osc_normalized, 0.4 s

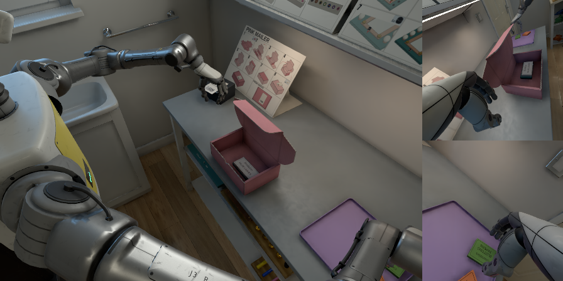R 753 -524 867, 3 1 -100, 99 12 3, 62, tips 12 12 134, 25 90 135, 7 90 135, -11 90 132. L 635 235 979, -6 -5 -100, -70 72 1, 32, tips 15 -26 134, 25 -75 135, 7 -75 136, -11 -75 131. Base. Camera 212 -545 1637, 32 63 -71, 86 -51 -7

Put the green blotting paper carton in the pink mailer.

[0.002, -0.009, 0.001, 0.000, 0.000, 0.000, -0.20, 0.000, 0.000, 0.000, 0.000, 0.000, 0.000, 0.000, 0.000, 0.000, 0.000, 0.000, 0.000, -0.002, 0.000, 0.001, 0.000, 0.000, 0.000, 0.37, 0.000, 0.000, 0.000, 0.000, 0.000, 0.000, 0.000, 0.000, 0.000, 0.000, 0.000, 0.000, 0.000, 0.000, 0.000]
